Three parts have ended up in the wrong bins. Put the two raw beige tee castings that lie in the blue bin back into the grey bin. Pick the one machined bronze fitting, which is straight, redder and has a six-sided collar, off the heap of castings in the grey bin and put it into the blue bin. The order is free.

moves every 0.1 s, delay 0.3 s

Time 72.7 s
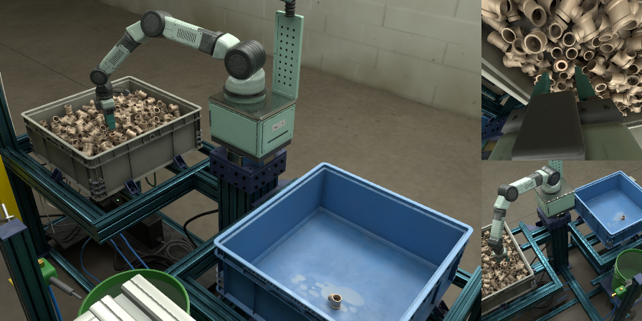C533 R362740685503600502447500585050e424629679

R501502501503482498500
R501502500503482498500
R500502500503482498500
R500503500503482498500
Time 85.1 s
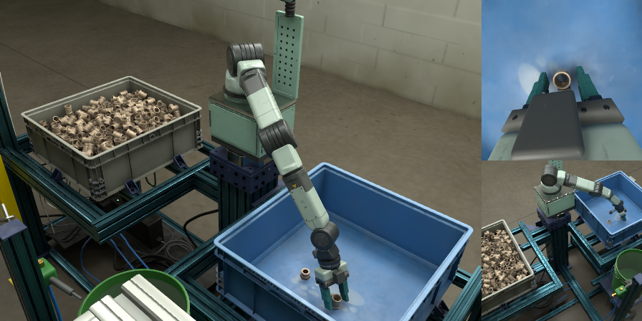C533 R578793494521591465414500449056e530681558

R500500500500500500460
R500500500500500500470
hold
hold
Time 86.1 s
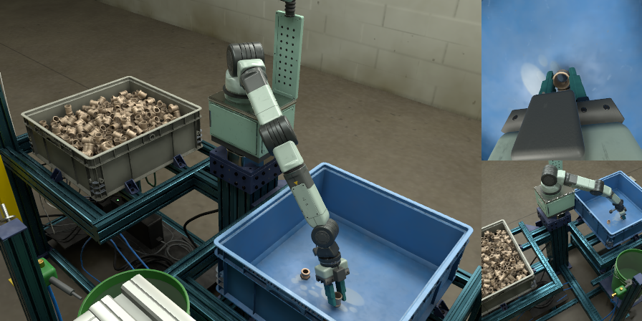C533 R578786494521591465414500449030e531671555

R467452514
R465453514501502500500
R466454513501504501500
R465456514501505501500
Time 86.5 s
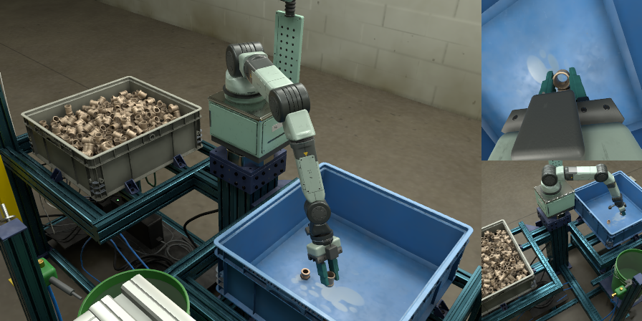C533 R567765498521591465414500448030e541640556

R462457515501506500500e497454513
R459461517501507500500e494459513
R456464518501507501500
R454471518501508501500
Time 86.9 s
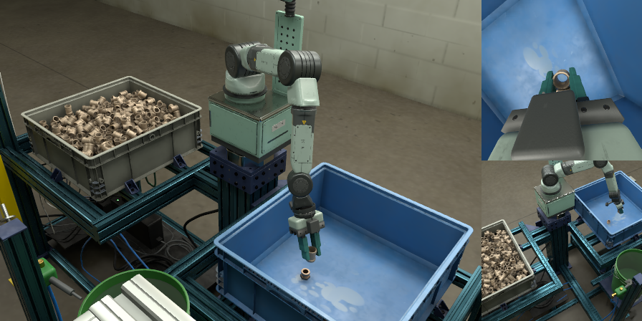C533 R551746504518592464411500455030e542619562

R452476519501508500500
R448481520501508500500e484479505
R447487521501508501500e485486503
R448493522501508501500e484492499
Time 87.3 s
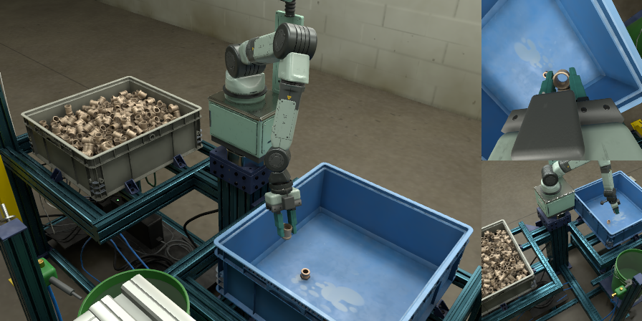C533 R531732513513592463406500466030e536604566

R446496522501509500500e481496496
R447499523501509500500e480499494
R447500526501509500500e479501493
R448500529501509500500e478502493
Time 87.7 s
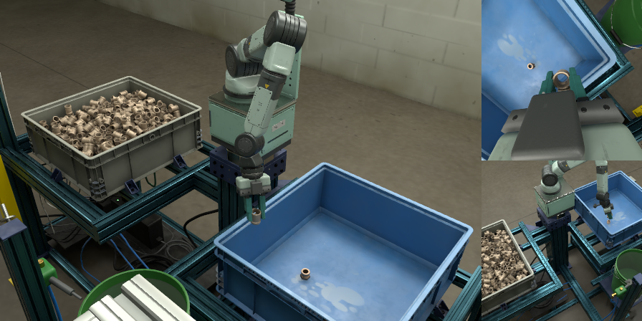C533 R508728523508593463402500478030e529600566

R450500530501509501500e476503493
R452500531501509501500e474503493
R452500532501509500500e471504493
R453500533501510500500e469505494
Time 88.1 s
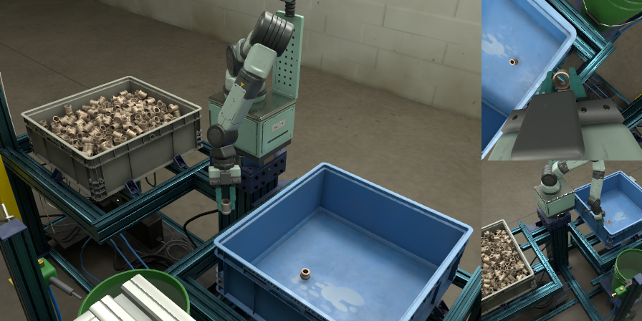C533 R485729535503593464400500492030e519601563

R454500535502510500500e467506495
R453500537502510500500e464507496
R454500537501509500500e461507498
R454500538501509500500e459508500
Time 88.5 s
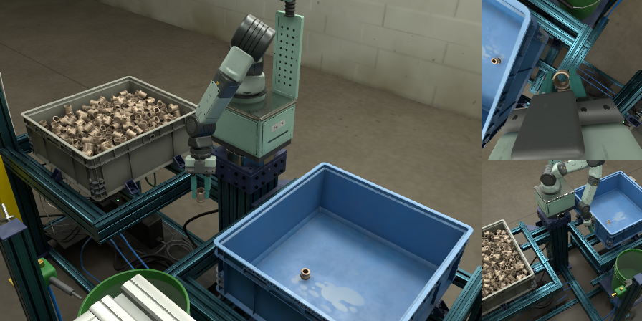C533 R464729550498594465400500506030e505603560

R455500538501510500500e458508502
R455500539501510500500e457508505
R457499538501509500500e458508508
R457499539501509500500e457508511
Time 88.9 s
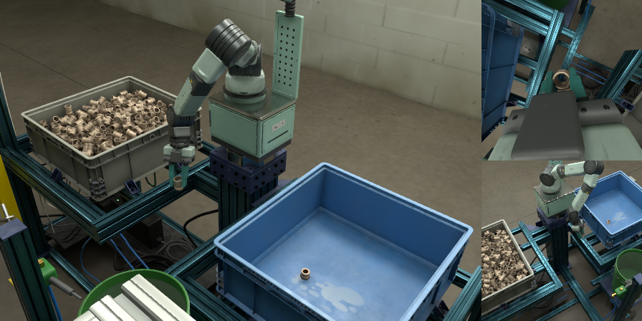C533 R444729567493594467402500521030e487606560

R459500540501509500500e458509513
R459500541501510500500e459509515
R459500543502510500500e459509518
R460500543501509500500e461509520
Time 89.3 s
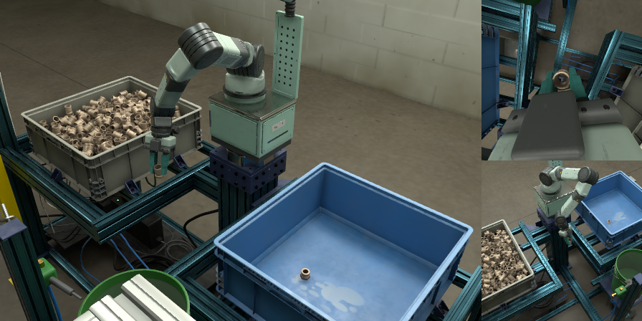C533 R426729585489595470406500534030e468610565

R461499543501509500500e462510522
R462499544501508500500e464510524
R463500545501508500500e465511526
R464500547501509500500e467511528
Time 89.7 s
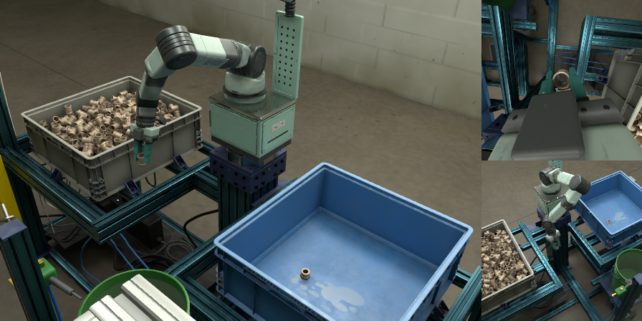C533 R408729604486595473412500547030e451614574

R466499546501508500500e469511529
R467499547501508500500e471512531
R467500549501508500500e472513533
R470500548501507500500e474513534
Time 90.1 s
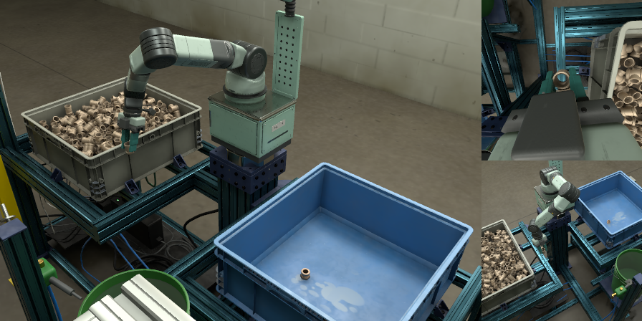C533 R393729624483596476418500558030e436619587

R471500550501507500500e476514536
R471502551501506500500e477517538
R472505549500505500500e479519540
R472510551e479523544
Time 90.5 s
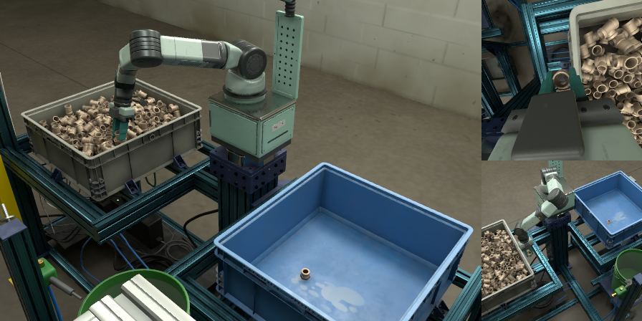C533 R379729647481596480426500567030e425625602

R473515548
R476523543
R480530536
R485533525
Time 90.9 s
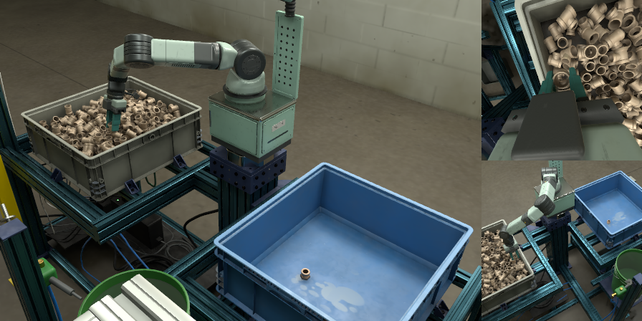C533 R367733668481596480429500570030e416635621

R491532514
R496527506
R498519502
R499512500
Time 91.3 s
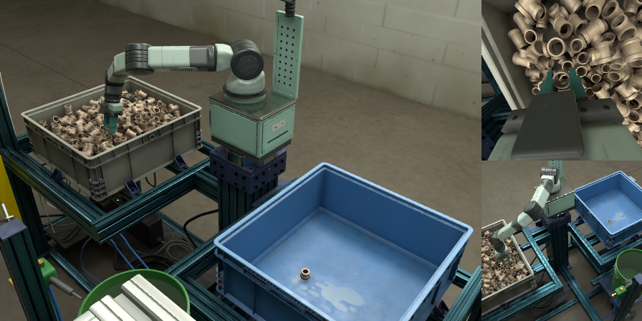C533 R361747680481596480429500570030e413649636

R500507500500500500513
hold
hold
hold
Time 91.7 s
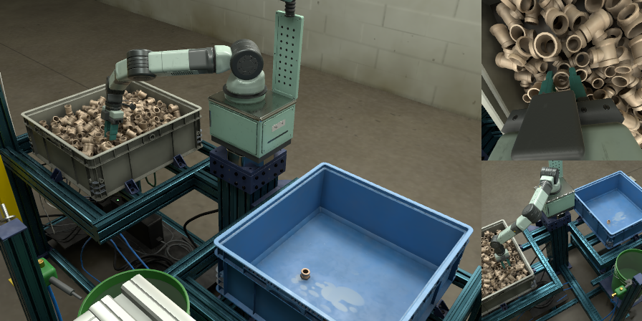C533 R360753681481596480429500570033e413653638

hold
R500501500
hold
R500500500
hold
R500498500
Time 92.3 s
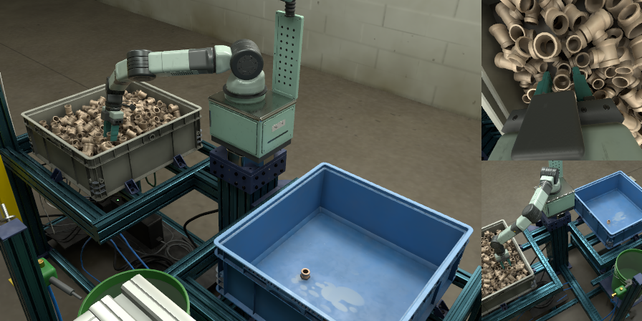C533 R360754681481596480428500570043e413653638

R500488500
R500476500
R501465499e500478489
R504460499500500500540
R507458498500500500540
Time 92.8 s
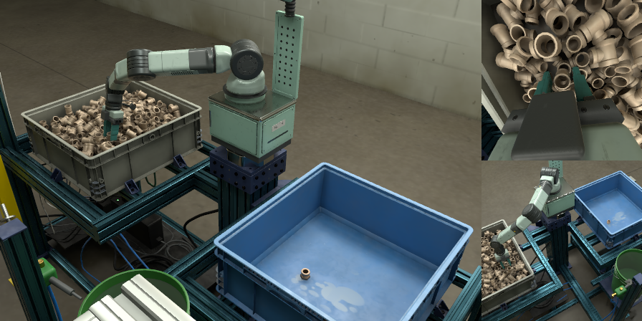C533 R360750681481596480428500570043e413649637

R511461497500500499540
R513468495500500499540
R514472497500500500531
R511479497
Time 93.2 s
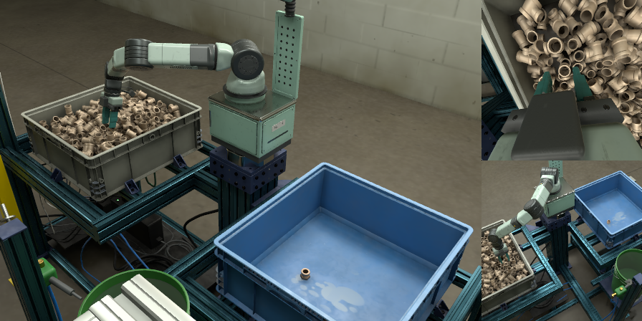C533 R363732680480596481429499570055e414636631

R508485498
R505492498
R502497499
hold
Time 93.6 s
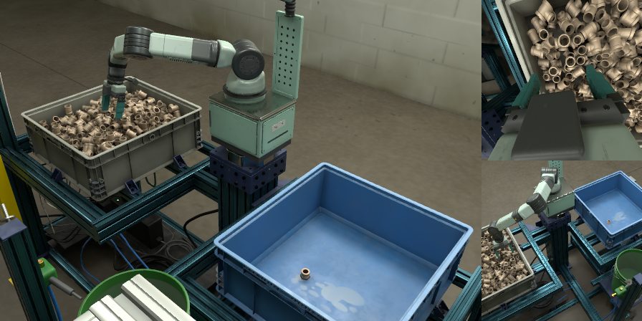C533 R368721679480596481429500570093e416628627

hold
hold
hold
hold
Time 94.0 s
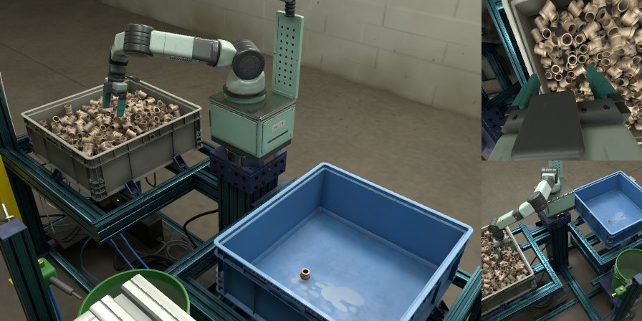C533 R369720678481596480429500570093e417627626

hold
hold
hold
hold
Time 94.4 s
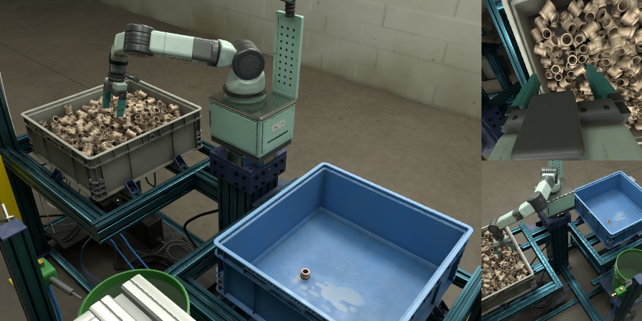C533 R369720678481596480429500570093e417627627

hold
